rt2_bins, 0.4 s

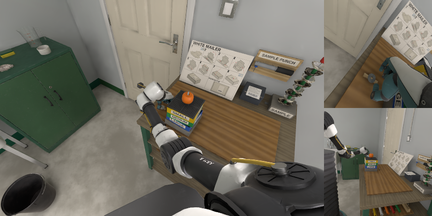R 595 -278 46, -1 2 -100, 54 -84 -2, 25, tips 16 19 106, 16 75 108, 6 44 74, -10 40 66, -22 39 60. Base. Head -24 49. Camera 65 -35 694, 60 -27 -76, -41 -91 0

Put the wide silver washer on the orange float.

0 129 129 124 128 128 128 189 128 128 128 128 128 128 128 128 128 128 128 128 128 128 128 128 128 128 128 128
